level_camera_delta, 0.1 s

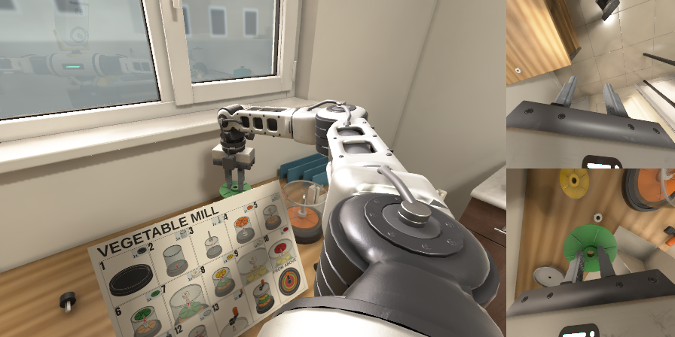R -54 390 594, 0 100 -1, 95 -1 -30, 25. L -392 237 -166, 0 100 0, 4 0 -100, 49. Base. Head -62 29. Camera 1375, 0 49 87, 100 0 0

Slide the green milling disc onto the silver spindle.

R544501513501514500476 L500500500
